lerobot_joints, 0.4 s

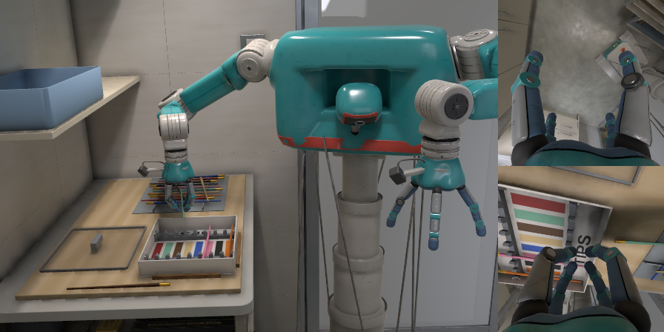R joints -17 62 0 131 -121 94 45, 243 -430 884, 1 1 -100, -97 26 0, 20, tips 0 -17 123, 17 0 123, 0 17 123, -17 0 123. L joints 74 47 -67 89 -95 90 -34, 504 204 1010, 0 0 -100, 0 -100 0, 126, tips 0 73 123, 73 0 123, 0 -73 123, -73 0 123. Torso joints 520. Base. Camera 1394 208 1387, -89 -34 -29, -35 94 -4
{"right_j1.pos": -16.7, "right_j2.pos": 61.7, "right_j3.pos": -0.1, "right_j4.pos": 130.7, "right_j5.pos": -121.2, "right_j6.pos": 93.6, "right_j7.pos": 45.4, "right_grip.pos": 16, "right_thumb_x.pos": 0.0, "right_thumb_y.pos": -17.2, "right_thumb_z.pos": 123.3, "right_index_x.pos": 17.2, "right_index_y.pos": 0.0, "right_index_z.pos": 122.9, "right_middle_x.pos": 0.0, "right_middle_y.pos": 16.6, "right_middle_z.pos": 123.2, "right_ring_x.pos": -17.1, "right_ring_y.pos": 0.0, "right_ring_z.pos": 123.1, "left_j1.pos": 74.2, "left_j2.pos": 47.4, "left_j3.pos": -66.7, "left_j4.pos": 89.2, "left_j5.pos": -94.6, "left_j6.pos": 90.2, "left_j7.pos": -34.3, "left_grip.pos": 100, "left_thumb_x.pos": 0.0, "left_thumb_y.pos": 72.7, "left_thumb_z.pos": 123.1, "left_index_x.pos": 72.8, "left_index_y.pos": 0.0, "left_index_z.pos": 123.1, "left_middle_x.pos": 0.0, "left_middle_y.pos": -72.8, "left_middle_z.pos": 123.1, "left_ring_x.pos": -72.8, "left_ring_y.pos": 0.0, "left_ring_z.pos": 123.1, "t1.pos": 519.7, "forward.pos": 0.0, "left.pos": 0.0, "turn_left.pos": 0.0}

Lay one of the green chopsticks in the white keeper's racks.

{"right_j1.pos": -45.2, "right_j2.pos": 60.4, "right_j3.pos": 13.9, "right_j4.pos": 132.4, "right_j5.pos": -123.8, "right_j6.pos": 81.1, "right_j7.pos": 32.6, "right_grip.pos": 16, "right_thumb_x.pos": 0.0, "right_thumb_y.pos": -17.3, "right_thumb_z.pos": 123.3, "right_index_x.pos": 17.4, "right_index_y.pos": 0.0, "right_index_z.pos": 122.8, "right_middle_x.pos": 0.0, "right_middle_y.pos": 17.4, "right_middle_z.pos": 123.5, "right_ring_x.pos": -16.9, "right_ring_y.pos": 0.0, "right_ring_z.pos": 123.3, "left_j1.pos": 74.2, "left_j2.pos": 47.4, "left_j3.pos": -66.7, "left_j4.pos": 89.2, "left_j5.pos": -94.7, "left_j6.pos": 90.2, "left_j7.pos": -34.3, "left_grip.pos": 100, "left_thumb_x.pos": 0.0, "left_thumb_y.pos": 72.7, "left_thumb_z.pos": 123.1, "left_index_x.pos": 72.8, "left_index_y.pos": 0.0, "left_index_z.pos": 123.1, "left_middle_x.pos": 0.0, "left_middle_y.pos": -72.8, "left_middle_z.pos": 123.1, "left_ring_x.pos": -72.8, "left_ring_y.pos": 0.0, "left_ring_z.pos": 123.1, "t1.pos": 519.6, "forward.pos": 0.0, "left.pos": 0.0, "turn_left.pos": 0.0}
